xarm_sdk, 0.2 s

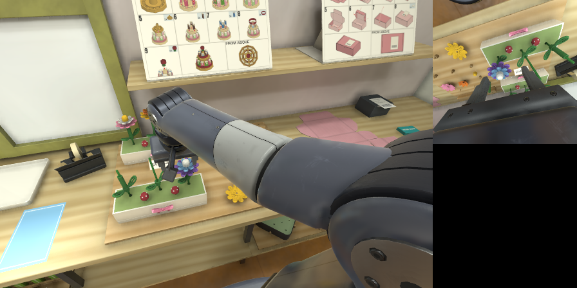R 419 138 229, 35 3 -94, -3 100 2, 73. Base. Head -14 41. Camera 22 133 634, 73 -18 -66, -24 -97 0
arm.set_servo_cartesian([419.3, 137.6, 229.0, 179.0, 20.6, -178.4])
arm.set_gripper_position(562)
base.move(0.0, 0.0, 0.0)
head.move(-14.1, 41.2)

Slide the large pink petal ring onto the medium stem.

arm.set_servo_cartesian([436.1, 87.0, 221.1, 179.4, 19.5, -184.3])
arm.set_gripper_position(720)
base.move(-0.1, 0.2, 0.0)
